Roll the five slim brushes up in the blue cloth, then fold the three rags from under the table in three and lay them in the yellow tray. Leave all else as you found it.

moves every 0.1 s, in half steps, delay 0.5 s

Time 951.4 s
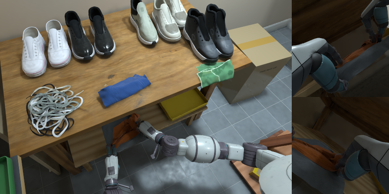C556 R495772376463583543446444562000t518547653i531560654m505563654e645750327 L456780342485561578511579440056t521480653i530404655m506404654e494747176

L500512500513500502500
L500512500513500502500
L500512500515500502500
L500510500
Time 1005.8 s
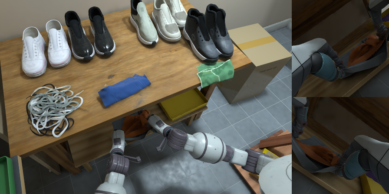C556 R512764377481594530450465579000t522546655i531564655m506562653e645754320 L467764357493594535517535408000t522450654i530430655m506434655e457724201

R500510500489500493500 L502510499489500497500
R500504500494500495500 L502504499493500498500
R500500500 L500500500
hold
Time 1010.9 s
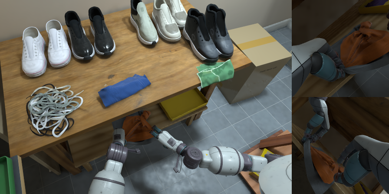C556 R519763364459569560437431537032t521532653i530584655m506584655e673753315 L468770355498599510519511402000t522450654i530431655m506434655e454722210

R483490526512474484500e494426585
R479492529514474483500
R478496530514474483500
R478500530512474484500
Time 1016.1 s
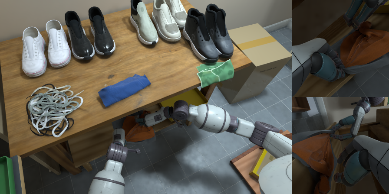C556 R500757389449568552419482444032t521532653i530584655m506584655e656733347 L468770355498599511519511402000t522450654i530431655m506434655e454722210

R470512538500490500500
R471518536500490500500
R475524535
R481532529
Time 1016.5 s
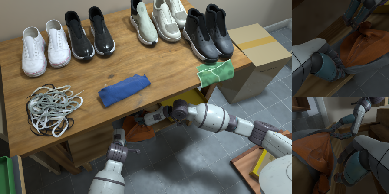C556 R498758391448568551420482442032t521532653i530584655m506584655e653731350 L468770355498599510519511402000t522450654i530431655m506434655e454722210

R488528522
R492520515
hold
R501504502
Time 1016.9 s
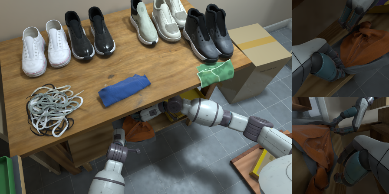C556 R492761398444568548424482437032t521532653i530584655m506584655e647728353 L468770355498599510519511402000t522450654i530431655m506434655e454722210

hold
hold
hold
R500510500
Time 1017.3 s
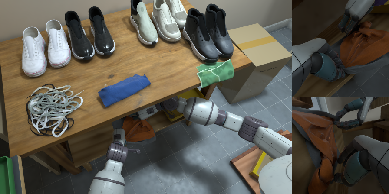C556 R489766403444568547425482436032t521532653i530584655m506584655e641729353 L468770355498599510519511402000t522450654i530431655m506434655e454722210

R499518498501498498500
R498524499501496498500
R498520499
R500518500
R500510500
R500508500
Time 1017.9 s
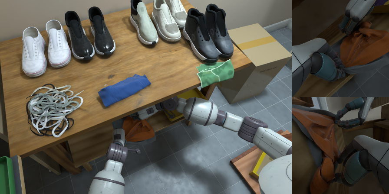C556 R489768404444568548425482437032t521532653i530584655m506584655e641729352 L468770355498599511519511402000t522450654i530431655m506434655e454722210

R500508500
Rt501500500
R500506500t502500500
Rt503500500
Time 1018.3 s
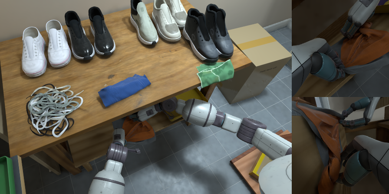C556 R489772403444568547426483435032t521532653i530584655m506584655e639730351 L468770355498599510519511402000t522450654i530431655m506434655e454722210

hold
R500506500501500498500t504498500i500501500m500501500
R495506497505508494500t504494500i500505500m500505500
R491506497507516494500t504489500i500510500m500508500
R490506495505518494500t504484500i500514499m500510500e496498501
R491506497503516495500t504481500i500517499m500511500e495502497
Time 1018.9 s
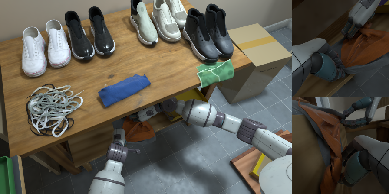C556 R489772403444568547426484435031t519532653i530584655m506584655e639730351 L468770355498599511519511402000t522450654i530431655m506434655e454722210

R491506498503514497500t505479500i500518499m500511500
R491506498501514498500t505480500m500510500
R493506498499512498500t505484500i500505501m500506500
R493506498500510500500t505489499i500498501
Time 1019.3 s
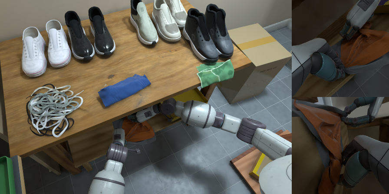C556 R488773403450568554421488440043t520527653i530590655m506590655e639730351 L468770355498599511519511402000t522450654i530431655m506434655e454722210

R494506500502510499500t504497500i500496501m500499500
R494506500500510500500t502511501i500493500m500497499
R493504498500510500500t502519501i500490500m500495499
R493504498499508498500t502522500i500489499m500495499
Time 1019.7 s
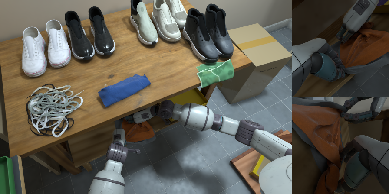C556 R486773403457568559415491448079t521507653i530609653m506603655e637731350 L468770355498599511519511402000t522450654i530431655m506434655e454722210

R491504498499508498500t502516500i500491500m500494500
R492504500500508500500t501508500i500493500m500494500
R494504500502506499500m500494500
R496504499501504498500t500490500i501507500m500505500
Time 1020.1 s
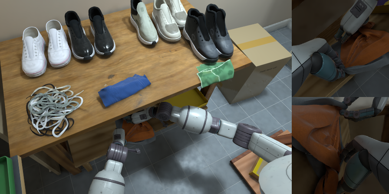C556 R485773403462568563411492454076t520507653i530604655m506603654e634735346 L468770355498599511519511402000t522450654i530431655m506434655e454722210

Rt500483500i501513500m500510501
R498506501500502500500i501515500m500510501
Rt500492500i501511500
R500504500t501497500i501507500
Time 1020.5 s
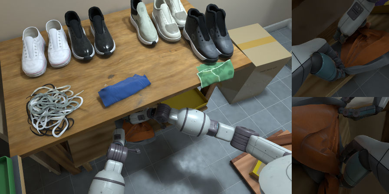C556 R483773402465568565409493459049t521525653i529594654m506594654e631738343 L468770355498599511519511402000t522450654i530431655m506434655e454722210

hold
Rt502500500i500501500
hold
R501498502i500499500
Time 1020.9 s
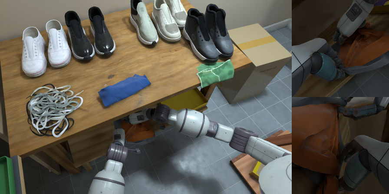C556 R483773402466568565409493460074t520510653i530606654m506604655e630738342 L468770355498599511519511402000t522450654i530431655m506434655e454722210

R503484503i500498500
R507466504t502501500i500497500
R514448504t500501500i500496500
R518446503496504501500
R518464503489516505500t499501500
R515484502483526507500
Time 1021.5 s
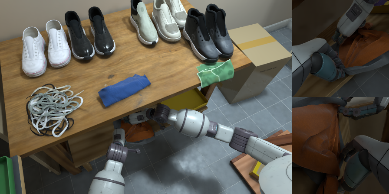C556 R483773403467568565409493460077t521510653i530610654m506605655e630738342 L468770355498599510519511402000t522450654i530431655m506434655e454722210

R515494502482528510500
R517492501484528509500
R519496501484530509500
R521498500482530510500e494528458
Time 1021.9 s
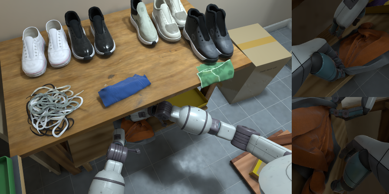C556 R486762403468569565408492463074t522510653i530605654m506605655e633738343 L468770355498599511519511402000t522450654i530431655m506434655e454722210

R521498502482530510500e503518474
R522496504484528509500e507510488
R521498500484528509500e508508491
R521500502482530510500e508506493
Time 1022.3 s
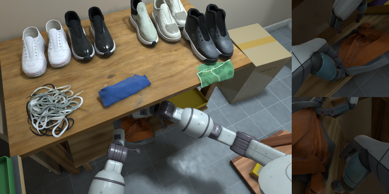C556 R489761403474575561403483481074t521511653i530605654m506605655e631743337 L468770355498599510519511402000t522450654i530431655m506434655e454722210

R521498502482528510500e508504498
R522498504482528510500e508502500
R522498504484528509500e509500502
R521498502484528509500e509498503
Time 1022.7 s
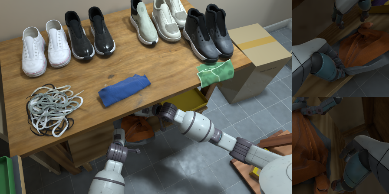C556 R494761403481581556403474504074t521511653i530605654m506605655e631747331 L468770355498599510519511402000t522450654i530431655m506434655e454722210

R521498502482528510500e510498505
R522498504482528510500e504500501
R522498504481528508500e500504494
R521498502481528508500e501502498
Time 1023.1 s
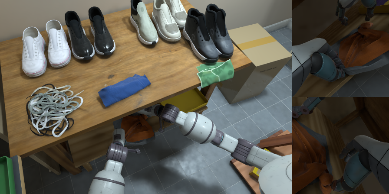C556 R500761404486587547410469531074t521511653i530605654m506605655e634748330 L468770355498599511519511402000t522450654i530431655m506434655e454722210

R523498501482528510500e504500499
R524498503482528510500e501502496
R523498501482528510500e502500501
R520498503483526507500e504496507
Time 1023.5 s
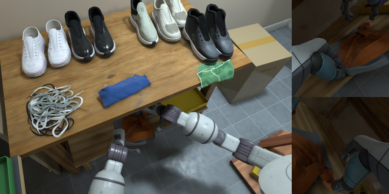C556 R505760404488592537421468553074t521511653i530605654m506605655e635748330 L468770355498599510519511402000t522450654i530431655m506434655e454722210

R516498504489520505500e501498502
R511498501492512502500
R504502499496506501500
hold
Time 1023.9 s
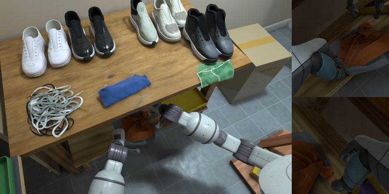C556 R509760404488595528434471570074t521511653i530605654m506605655e636748329 L468770355498599511519511402000t522450654i530431655m506434655e454722210

R500502500
hold
hold
hold
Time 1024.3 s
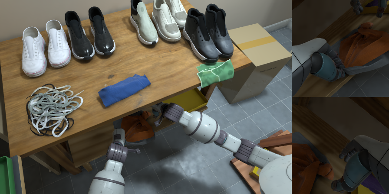C556 R512760404487597521447475581074t521511653i530605654m506605655e636748329 L468770355498599511519511402000t522450654i530431655m506434655e454722210

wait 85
R494500502t500502500i500498500m500498500 L501500498507500502500
R487500504500498500500t500506500i500494500m500495500 L501502496513500502500
R478500504502496501500m500495500e494490514 L502504493522500504500
R476500505503496503500t500505500i500495500m500495500e498486521 L502504491527500507500
R475502507503496503500t500504500i500495500m500495500e497484524 L503504489529500506500
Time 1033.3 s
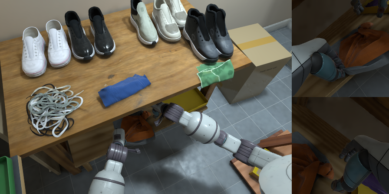C556 R512760404487597521448475582074t521511653i530605654m506605655e636749329 L468770355498599510519511402000t522450654i530431655m506434655e454722210

R473502508502494501500t500504500i500495500m500495500e495482525 L505502488529500506500
R473502506502494501500t500504500i500495500m500495500e491486517 L503504491531500505500
R473502506502496501500t500504500i500495500m500495500 L503504491531500505500
R473502506503496503500t500504500i500495500m500495500 L503506491529500506500
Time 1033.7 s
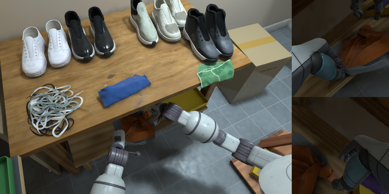C556 R510760404486597521447475581065t521515653i530600654m506601655e635748330 L468770355496598520518520404000t522450654i530431655m506434655e455723205

R473502508503494503500t500504500i500496500m500495500 L503506491529500508500
R475500507t500504500i500496500m500495500 L503506491531500507500
R475500506502496501500t500504500i500496500m500495500 L503508491529500506500
R480502504502496501500t500504500i500496500m500495500 L502506493525498505500
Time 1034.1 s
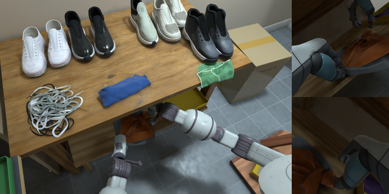C556 R504760406484596523444473578055t522520653i530595654m506595655e633744335 L469770353493591540517540410000t522450654i530430655m506434655e462728194

R487502504t500504500i500496500m500495500 L501504496518498503500
R492500502501498502500t500504500i500496500m500495500
Rt500504500i500496500m500495500 L500502500502500501500
Rt499504500i500496500m500495500 L500500500
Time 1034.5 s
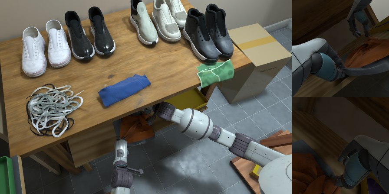C556 R498761408482595524442470576043t522525653i530588654m506587655e628743336 L470771352489579561514562423000t522450654i530430655m506434655e480741184

Rt499504500i500496500m500494500
Rt500504500i500496500m500494500
Rt500504500i500496500m500494500
Rt500504500i500496500m500494500 Lt501482494i499512496
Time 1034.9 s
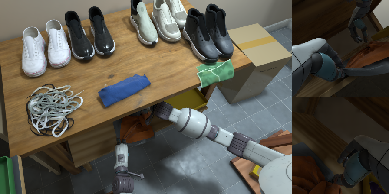C556 R495761409481595524441469574032t522529653i530583654m506581655e627742337 L470771351487572568513569429000t522450654i530430655m506434655e487745182

Rt500505500i500495500m500494500 L501500498t501492496i499505497m500499498
Rt500505500i500495500m500494500 Lt500508499i500494499m500489499
Rt500505500i500495500m500495499 L501502498t500516500i500488500m500485500
Rt500505500i500495500 L501502498t500518500i500487500m500485500
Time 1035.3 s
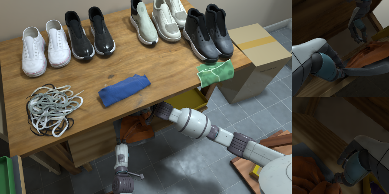C556 R495761409480595524441469574023t521533653i530579654m506575655e627742337 L470771351487572568513570429000t522450654i530430655m506434655e488746182

Rt500505500i500495500 L503500495t500512500m500492500
Rt500505500i500495500 Lt500504500i500498500m500498500
Rt500505500i500495500 L501500498
Rt500505500 L501502498
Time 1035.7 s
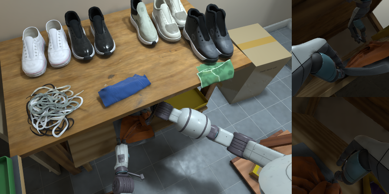C556 R495761409480595524441469574010t522540653i530573655m506567655e627742336 L470771351487572568513570429004t522452653i530428654m506428654e488746182

Rt500505500 L501502496
Rt500502499i500498499 L505500488
Rt500507497i500494497m500497499 L512498469
Rt500505498i500495498m500498499 L519498451
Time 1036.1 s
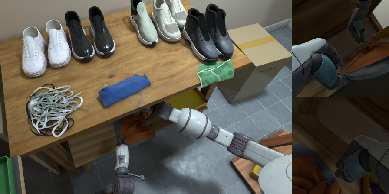C556 R495761408480595524441469574001t522545653i530567655m506565654e627742337 L470771350487572568513570429029t521467653i530417654m506417654e488746181

Rt500503499i500498499m500499500 L521496444
L519498451
L510500472
R500502500
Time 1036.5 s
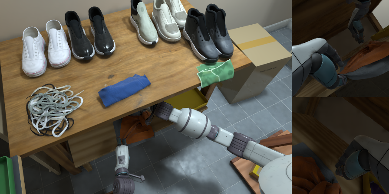C556 R495761409480595524441469574000t522549653i530565655m506565654e627742336 L471771349487572568513570429028t522467653i530418654m506418654e489745180

hold
hold
hold
hold
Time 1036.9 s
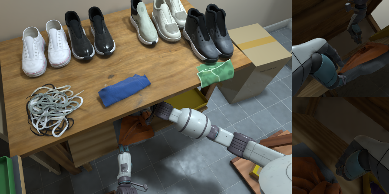C556 R495761408480595524441469574000t521550653i530565654m506563654e628742337 L475771337487572568513569429028t522467653i530418654m506418654e494743168

hold
hold
hold
hold
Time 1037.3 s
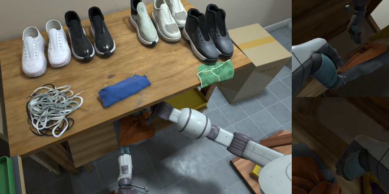C556 R495761409480595524441469574000t521550653i530565654m506563654e628742336 L475771337487572568513570429028t522467653i530418654m506418654e494743168

hold
hold
R496508501 L498486507498500499500t500497500i500501500m500502500
R493518504 L498470513493502498500t500494500i500504500m500505500
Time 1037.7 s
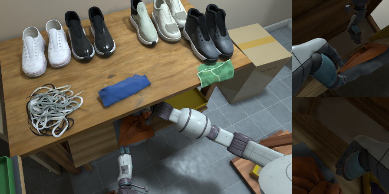C556 R495761408480595524441469574000t521550653i530565654m506563654e628742336 L475771337487572568513570429028t522467653i530418654m506418654e494743168

R492524507 L497452524489504499500t500494500i500504500m500505500e417458523
R493524506 L497446532487504498500t500495500i500505500m500505500
R493522504 L497452545489504497500t500495500i500505500m500505500
R493522504 L498466555491504498500t500495500i500505500m500505500
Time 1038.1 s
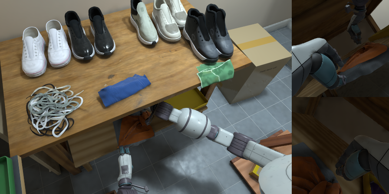C556 R495761409480595524441469574000t521550653i530565654m506563654e627742336 L475771337487572568513569429028t522467653i530418654m506418654e493743169

R495520504 L496482564493504498500t500495500i500505500m500505500
R498518501 L497494566t500495500i500505500m500505500
R500518500 L499500567498502499500t499495500i500505500m500505500
R500516500 L501500566498502501500t499495500i500505500m500505500
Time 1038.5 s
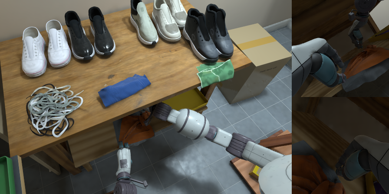C556 R493765410481595524441469574000t521550653i530565654m506563654e626743336 L474762342489576563513564425017t522461653i530422654m506423654e480736173

R500512500e502498501 L499500567496502501500t500495500i500505500m500505500
R500508500t501505499i500494499m500499500 L499500567t500497499i500502499m500501499
R501506502t501511497i499490498m500497499 L499500567498502499500t501492497i500506498m500503499
R500508500t502515495i499487496m500495498 L499502567498502499500t501487495i500509497m500505498
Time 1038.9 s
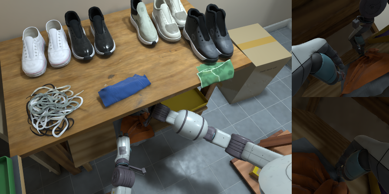C556 R492769410481595524441469574000t521550653i530565654m506563654e625743335 L474758355491580560512560421005t522455654i530428655m506429655e470734187

L497502568498502499500t501486496i500510497
Rt502515495i499487495 L497506568498502499500t501495499i500505499m500501500
L496514564t501498499i499502499m500499500e497498566
L496522562498500501500t500499499i499502499m500499500
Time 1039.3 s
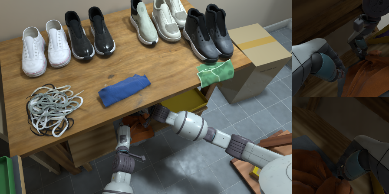C556 R492772410481595524441469574000t521550653i530565655m506563654e625743334 L474758369492581558510559420000t521450654i530433655m506435654e467736203

Rm501496499 L492530559i500502499
L491534553t500497499
Rm501496498 L491532540
L494520529
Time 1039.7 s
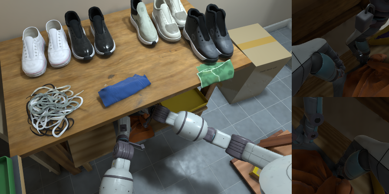C556 R492772410480595524441469574000t521552652i530563655m505561653e625743334 L474759383493582556510557418000t521447653i531434655m505437654e466736218

L498512515
hold
hold
hold
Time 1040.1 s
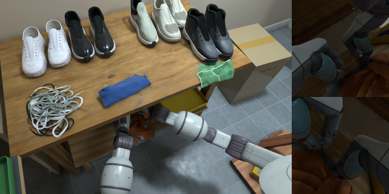C556 R492772410480595524441469574000t520552652i530563655m506561654e625743334 L473765396493583555510556417000t521449653i530434655m505436654e468737230

L499508498
L499516498
L499522498
L498520501
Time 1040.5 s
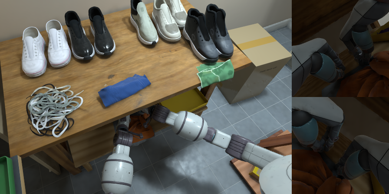C556 R492772410480595524441469574000t520552653i530563655m506561654e625743334 L472767400493583556510556418000t521448653i530434655m505436654e469737234

L498516501
L500510500t501491498i499507498m501502500
L499508498t502485495i499511496m501504498
L500508500t502484494i499512495m501505498
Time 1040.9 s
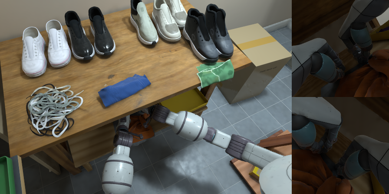C556 R492772410480595524441469574000t520552653i530563655m506561654e625743334 L472770399493583556510556418000t521448653i530434655m505436654e470738233

hold
L500506500
Li499511496m500504498
hold
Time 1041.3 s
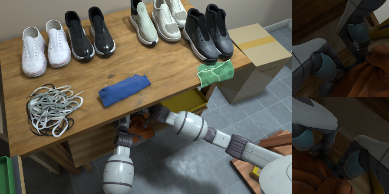C556 R492772410480595524441469574000t520552653i530563655m506561654e625743334 L472772399493583556510556418000t521447653i530434655m506437654e471739234

L498504501
L493504498
L486504496
L484504494
L482504495
L482504495
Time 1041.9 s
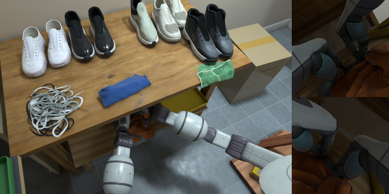C556 R492772410480595524441469574000t520552653i530563655m506561654e625743334 L472773399493583556510556418000t521446652i530434655m506437654e471739233

L483504493
L484504494
Ri499487495 L484502494
L482502495
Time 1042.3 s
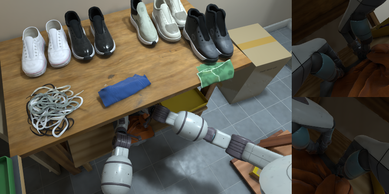C556 R492772410480595524441469574000t520552653i530563655m506561654e625743334 L469773398493583556510556418000t521446652i530434655m506437654e469738232

L482502495
Rt503515495 L484502494
L484502494
L482502495
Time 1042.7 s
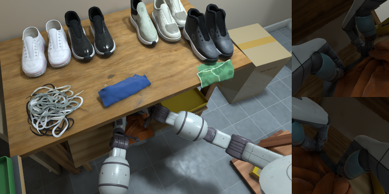C556 R492772410480595524441469574000t520552652i530563655m506561654e625743334 L466773397493583556510556418000t521446652i530434655m506437654e468737232

L484502494
L491502497
hold
hold
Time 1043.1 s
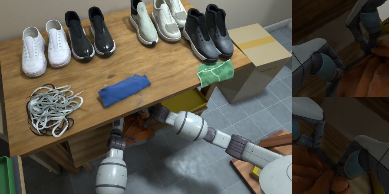C556 R492772410480595524441469574000t520552653i530563655m506561654e625743334 L463773396493583556510556418000t521446652i530434655m506437654e466735230

hold
hold
hold
hold
